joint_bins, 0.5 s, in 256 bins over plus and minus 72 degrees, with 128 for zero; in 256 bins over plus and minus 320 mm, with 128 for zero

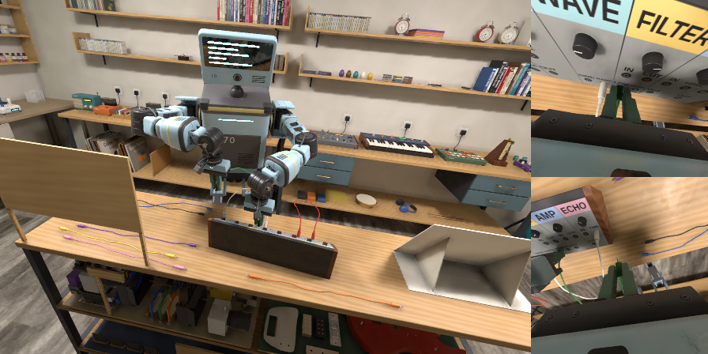R joints 116 23 -95 89 108 -89 -94, 472 -72 212, -15 7 -99, -35 -94 -1, 11. L joints 105 13 -103 64 100 -86 -152, 540 101 85, -18 6 -98, -37 -93 1, 11. Torso joints 475. Base. Camera 1326 -8 719, -87 13 -47, 10 99 8

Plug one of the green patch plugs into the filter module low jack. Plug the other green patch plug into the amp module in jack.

128 129 128 130 128 128 129 0 130 131 129 134 129 126 131 60 128 128 128 128
